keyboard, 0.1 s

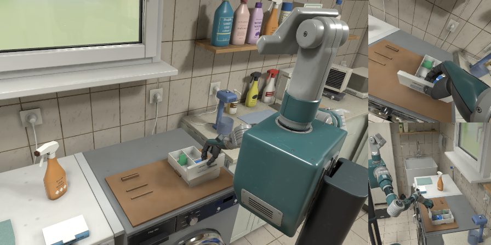R 164 740 996, -26 96 -10, -51 -5 86, 10, tips 15 33 125, 24 59 126, 7 58 125, -10 41 58, -21 41 53. Camera 896, 4 49 87, 100 -9 0

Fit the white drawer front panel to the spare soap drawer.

> d1 f3 w1 x10
